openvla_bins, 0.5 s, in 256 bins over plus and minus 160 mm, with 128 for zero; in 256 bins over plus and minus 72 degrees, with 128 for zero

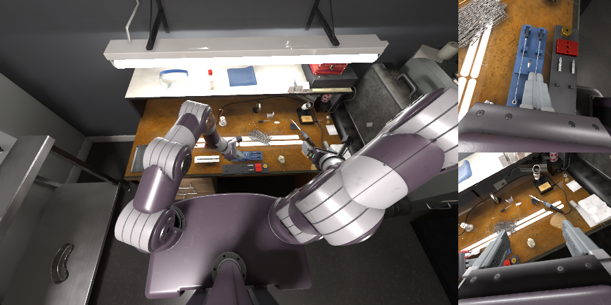R 354 -16 680, 15 -39 91, 96 26 -4, 94. L 67 22 936, 64 34 69, 3 88 -47, 0. Base. Camera 869, 0 -48 -88

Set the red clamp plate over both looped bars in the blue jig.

128 128 128 128 128 128 255 128 128 126 128 128 128 27 128 128 128
